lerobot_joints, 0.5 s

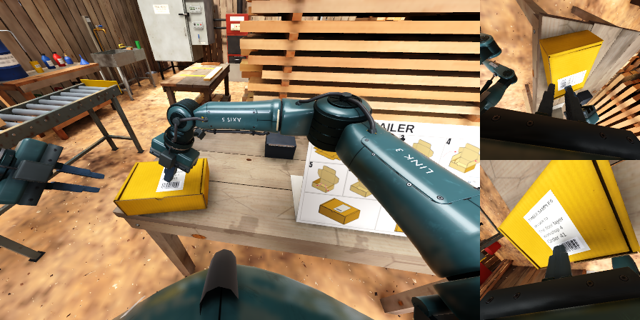R joints 94 -2 -95 74 -76 62 -87, 451 173 103, -1 43 -90, -35 -85 -40, 0. L joints 116 96 -106 125 -70 65 -81, 382 305 169, 37 -51 -78, 84 -17 51, 20. Torso joints 314. Base. Camera 113 -7 450, 75 -6 -66, -9 -100 0
{"right_j1.pos": 94.2, "right_j2.pos": -1.6, "right_j3.pos": -95.4, "right_j4.pos": 74.1, "right_j5.pos": -76.4, "right_j6.pos": 61.6, "right_j7.pos": -86.5, "right_grip.pos": 0, "left_j1.pos": 116.1, "left_j2.pos": 96.3, "left_j3.pos": -105.7, "left_j4.pos": 125.1, "left_j5.pos": -69.7, "left_j6.pos": 64.6, "left_j7.pos": -81.5, "left_grip.pos": 18, "t1.pos": 313.8, "forward.pos": 0.0, "left.pos": 0.0, "turn_left.pos": 0.0}

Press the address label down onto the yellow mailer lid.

{"right_j1.pos": 92.3, "right_j2.pos": -1.7, "right_j3.pos": -96.9, "right_j4.pos": 74.7, "right_j5.pos": -77.9, "right_j6.pos": 59.6, "right_j7.pos": -86.1, "right_grip.pos": 0, "left_j1.pos": 116.1, "left_j2.pos": 96.2, "left_j3.pos": -105.8, "left_j4.pos": 124.9, "left_j5.pos": -69.7, "left_j6.pos": 64.5, "left_j7.pos": -81.6, "left_grip.pos": 18, "t1.pos": 313.4, "forward.pos": 0.0, "left.pos": 0.1, "turn_left.pos": 0.0}
